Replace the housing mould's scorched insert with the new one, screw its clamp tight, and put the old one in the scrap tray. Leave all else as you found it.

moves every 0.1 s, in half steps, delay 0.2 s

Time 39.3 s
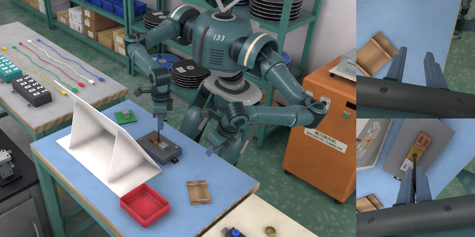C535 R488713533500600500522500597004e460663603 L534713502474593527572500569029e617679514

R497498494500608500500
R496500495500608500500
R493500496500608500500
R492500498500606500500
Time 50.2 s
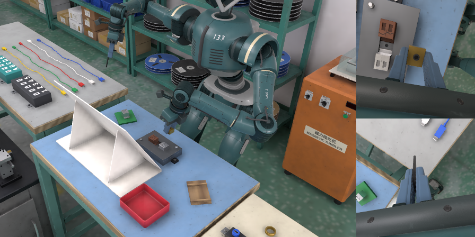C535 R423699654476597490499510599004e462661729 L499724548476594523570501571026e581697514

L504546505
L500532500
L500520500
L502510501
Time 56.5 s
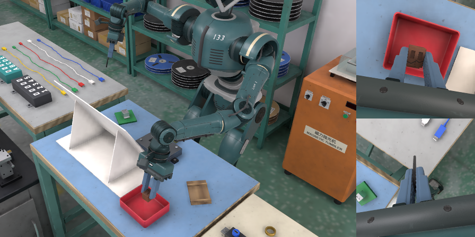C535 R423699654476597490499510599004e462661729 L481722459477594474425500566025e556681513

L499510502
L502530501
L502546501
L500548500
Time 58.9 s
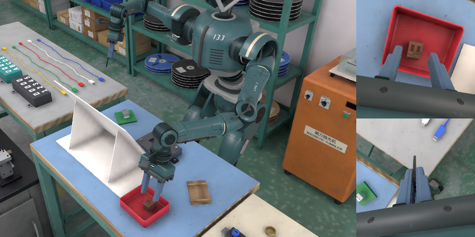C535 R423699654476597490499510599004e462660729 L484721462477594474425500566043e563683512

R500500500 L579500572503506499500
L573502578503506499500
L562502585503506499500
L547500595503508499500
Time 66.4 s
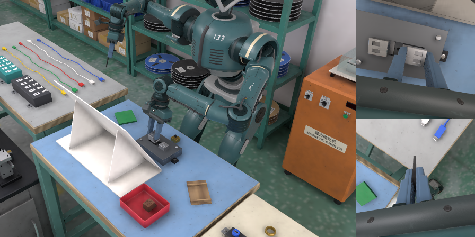C535 R423699654476597490499510599004e462661729 L480728540481597482430500572029e556686515

L499504497
L498500499495500504500
L500500500490500510500
L499502502489500512500
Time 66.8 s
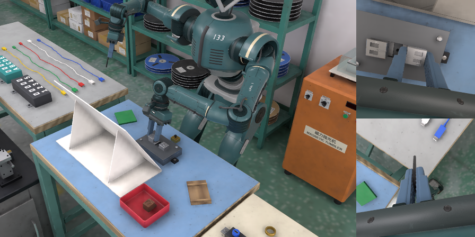C535 R423699654476597490499510599004e462661729 L480729539481597482430500571029e557687515

L499504502
L499506502
L499506502
L499508502
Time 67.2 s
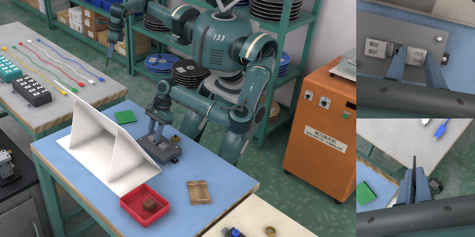C535 R423699654476597490499510599004e462661729 L480730540476594476430500571029e558687515

L499508502
L500506500500502500500
hold
L500506500
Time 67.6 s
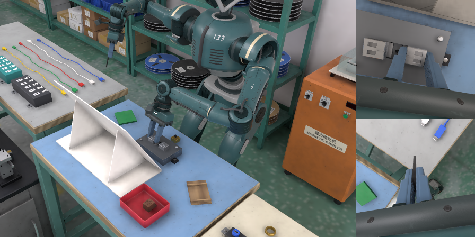C535 R423699654476597490499510599004e462661729 L480731540475594476430500571029e558688515

hold
hold
R500500500 L500500500500500500500
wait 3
L500500500500500500512
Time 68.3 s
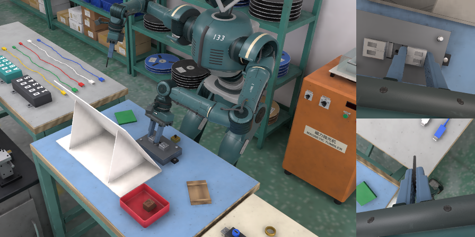C535 R423699654476597490499510599004e462661729 L480731540475594476430500571029e558688515

hold
hold
hold
L500494500
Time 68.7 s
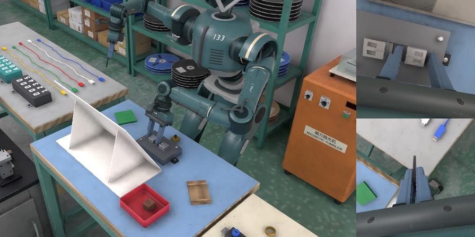C535 R423699654476597490499510599004e462661729 L480731540475594476430500571041e558688515

L502476501
L505460503500510500500
L512456507500530500500
L519464511501546498500
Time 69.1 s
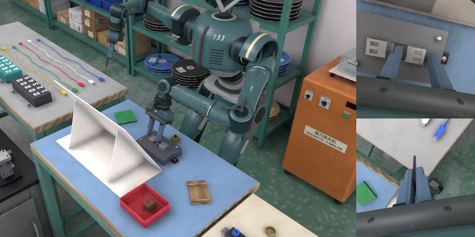C535 R423699654476597490499510599004e462661729 L481726540475594476432500573041e558686514

L524478514501556498500
L526490515502560501500
L526496515502560501500
L528498516501558498500
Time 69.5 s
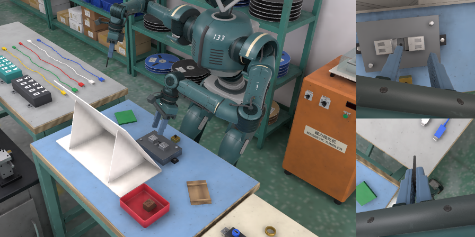C535 R423699654476597490499510599004e462661729 L486721543468594488466500594041e567682510

L528500516501558498500
L529500514500560500500
L529498514502560501500
L529498514503560499500
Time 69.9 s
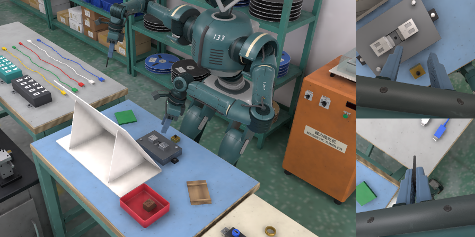C535 R423699654476597490499510599004e462661729 L492721546466594503510500600041e575681508

L531500515501560498500
L531504515500560500500
L531512515500558500500
L527524513500548500500
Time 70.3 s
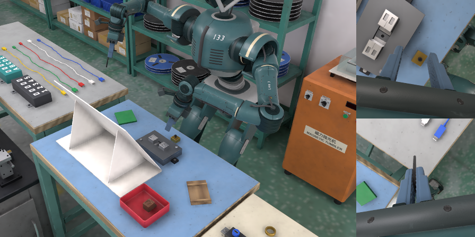C535 R423699654476597490499510599004e462661729 L499721549471594518552500585041e582680507

L517540507500528500500
L506542501
L501524498500502500500
hold
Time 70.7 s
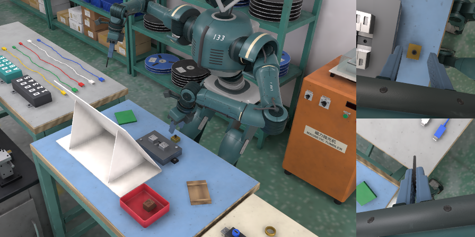C535 R423699654476597490499510599004e462661729 L502728551476594524571500571041e585683508

hold
L499518502
L499538502
L502544501501502498500
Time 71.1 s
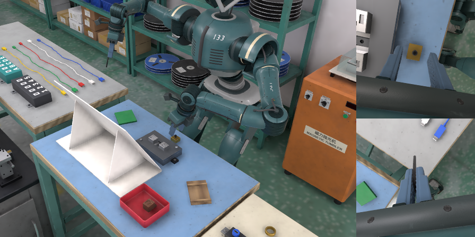C535 R423699654476597490499510599004e462661729 L502730551476594524571500571041e585684508

L500538500
L500522500
hold
L500500500
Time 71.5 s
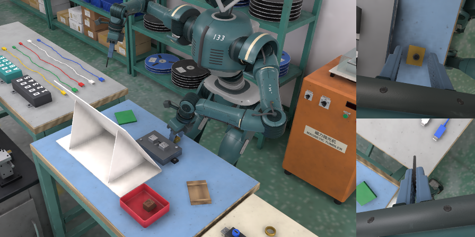C535 R423699654476597490499510599004e462661729 L502738551477594525571499570041e585687509

hold
L500500500500500500460
L500500500500500500460
L500500500500500500464
hold
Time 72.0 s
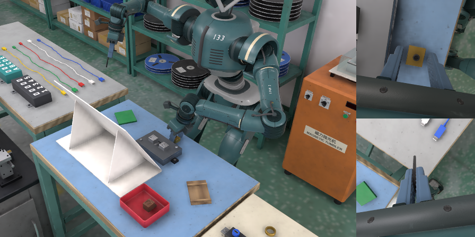C535 R423699654476597490499510599004e462661729 L502738551477594525571500570031e585687509

L500496500
L500480500
L498458499
L494436494e492468491
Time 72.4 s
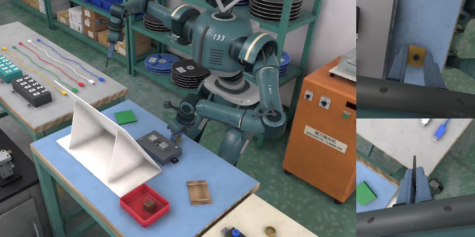C535 R423699654476597490499510599004e462661729 L502737551477594525571499570026e585686509

L486426485e483462490
L466440467504500497500
L448464450508500493500
L439482441507500492500
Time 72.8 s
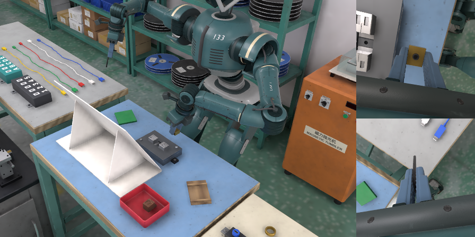C535 R423699654476597490499510599004e462661729 L500724549477594525571499570026e581680507

L443494443506500494500
L461510460504500497500
L480524479
L492520493500500500500
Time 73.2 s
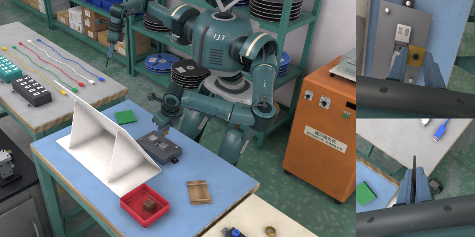C535 R423699654476597490499510599004e462661729 L488721537482594530571492570026e571679508

L497508496
hold
L502500501
L502500501
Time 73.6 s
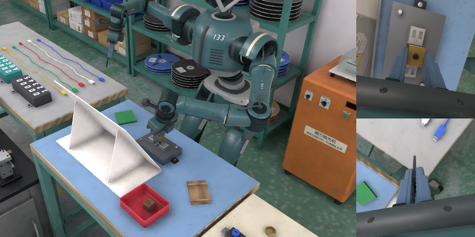C535 R423699654476597490499510599004e462661729 L486724535482594530571491569026e570680509

L500504500
L500508500
L500508500
L500508500
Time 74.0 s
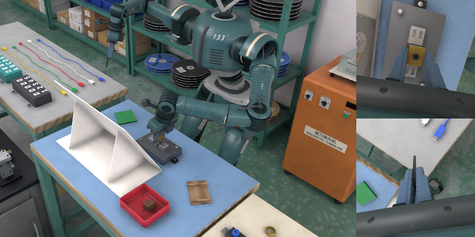C535 R423699654476597490499510599004e462661729 L486725535482594530571491570026e570681509

L500510500
L502510501
L502508501
L500508500
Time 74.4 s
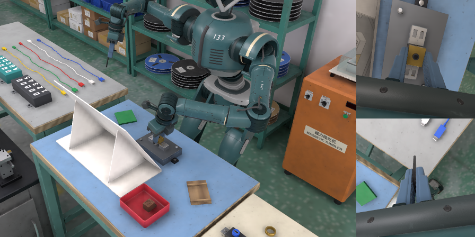C535 R423699654476597490499510599004e462661729 L486727535482594530571491570026e570681509

L500510500
L500510500
L500510500
L500508500
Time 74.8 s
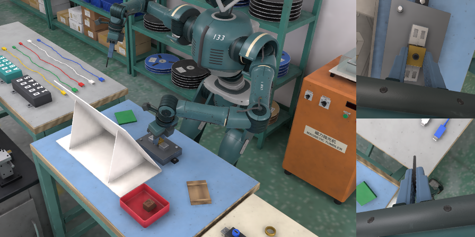C535 R423699654476597490499510599004e462661729 L486729535482594530571491570026e570682509

L499504497
L497502496497500501500
L498500499494500506500
L500502500489500512500
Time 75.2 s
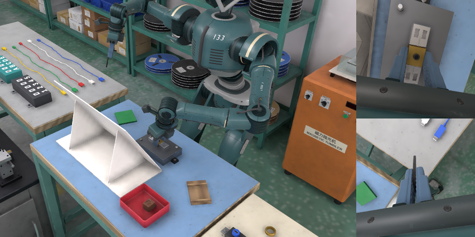C535 R423699654476597490499510599004e462661729 L486730535482594530571491570026e570683509

L502504501491500508500
L502506501
L502506501500500500500
L500502500
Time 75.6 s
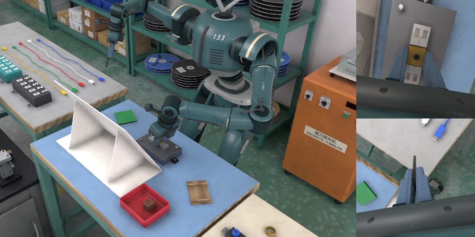C535 R423699654476597490499510599004e462661729 L486731535477594524572500570026e573683509

hold
hold
L500502500500500500516
hold
L500502500
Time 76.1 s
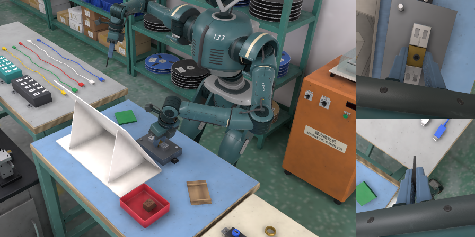C535 R423699654476597490499510599004e462661729 L486731535476594524571500570026e573683509

hold
R506500490502496501500 L500490500
R518500469503488499500 L500468500
R531502444504478497500 L512450491
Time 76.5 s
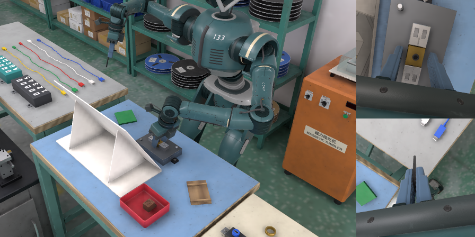C535 R423699654476597490499510599004e461661729 L486731535476594524571500570041e573683509

R541502422505470498500 L535446474
R547502412505464498500 L561456461502500501500
R552502408506462497500 L576472451
R552502408506462497500 L583484446502500501500
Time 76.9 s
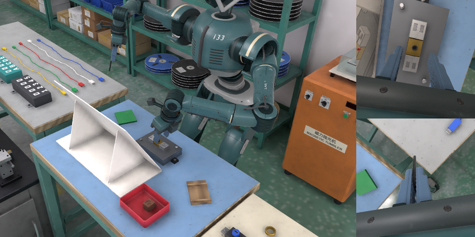C535 R430700640479597489480506598004e449660718 L491721531476594524571500570042e581678507

R550502407505462498500 L586486445502500501500
R550502407505462498500e449492395 L586486445502500501500
R553502406505460496500 L586486445502500501500
R550500407505462496500 L585488447502500501500
